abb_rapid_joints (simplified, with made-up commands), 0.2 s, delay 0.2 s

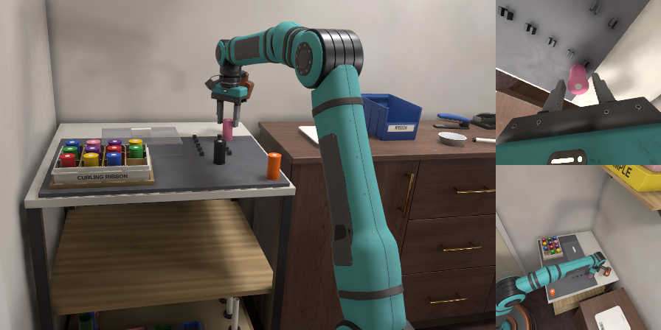R joints 5 24 77 0 78 54, 895 -78 72, 0 0 -100, 86 51 1, 50. Camera -419 592 481, 81 -47 -35, -48 -88 6
MoveAbsJ [5.4,24.4,76.8,0.2,78.3,54.2], v10, fine, tool0;
g_MoveTo 50.2;

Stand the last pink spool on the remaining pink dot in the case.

MoveAbsJ [5.4,24.4,76.9,0.2,78.3,54.2], v10, fine, tool0;
g_MoveTo 28.2;
